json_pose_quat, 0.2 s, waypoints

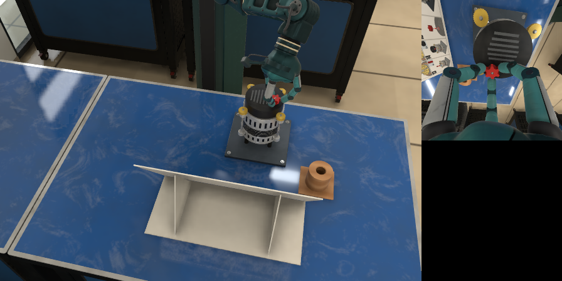R 55 558 212, 0 0 -100, -93 -37 0, 27, tips 0 -22 152, 20 12 152, -18 10 151. Base. Camera 614 1116 981, -33 -53 -78, -84 54 -1
{"arm": {"position": [0.055, 0.558, 0.212], "rotation": [0.002, 0.828, -0.561, 0.000], "gripper": 0.027, "thumb": [0.000, -0.022, 0.152], "index": [0.020, 0.012, 0.152], "middle": [-0.018, 0.010, 0.151]}, "base": [0.000, 0.000, 0.000]}

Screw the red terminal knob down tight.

{"arm": {"position": [0.055, 0.557, 0.212], "rotation": [0.003, 0.939, -0.344, 0.001], "gripper": 0.026, "thumb": [0.000, -0.022, 0.151], "index": [0.020, 0.011, 0.151], "middle": [-0.017, 0.009, 0.151]}}
